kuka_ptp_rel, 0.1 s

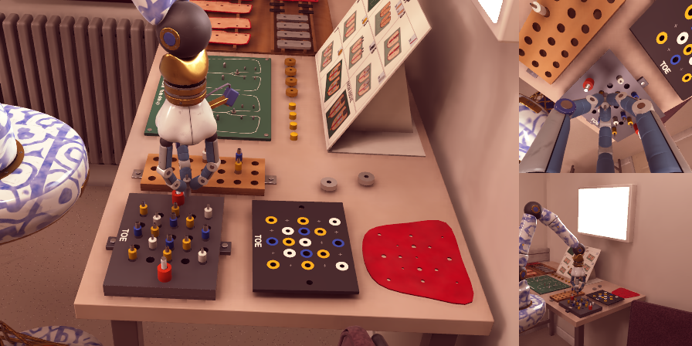R joints -26 18 -40 124 18 44 48, 417 -54 91, 0 1 -100, 29 -96 -1, 7, tips 0 -11 146, 9 5 147, -11 6 147. Torso joints 532. Base. Camera 513 -882 702, 1 81 -58, 100 1 4

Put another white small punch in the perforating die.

PTP_REL {A1 2.75, A2 0.31, A3 0.35, A4 0.25, A5 -0.30, A6 -0.38, A7 -5.47}
GRIP(0.0)
